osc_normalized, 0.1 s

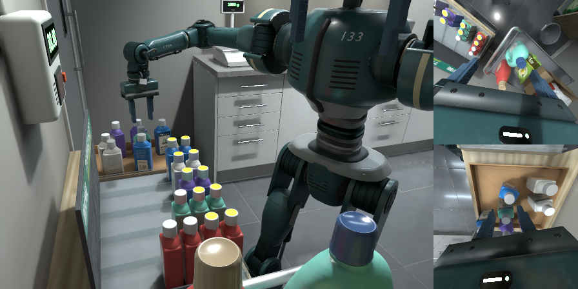R 327 -505 149, 0 0 -100, 99 -15 0, 47. L 438 199 479, 0 0 -100, 0 100 0, 110. Base. Camera 834 409 529, -61 -67 -42, -74 67 1

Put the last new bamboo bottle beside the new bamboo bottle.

[-0.025, -0.065, -0.012, 0.003, -0.001, -0.070, 0.15, 0.000, 0.000, 0.000, 0.000, 0.000, 0.000, -1.00, 0.000, 0.000, 0.000]
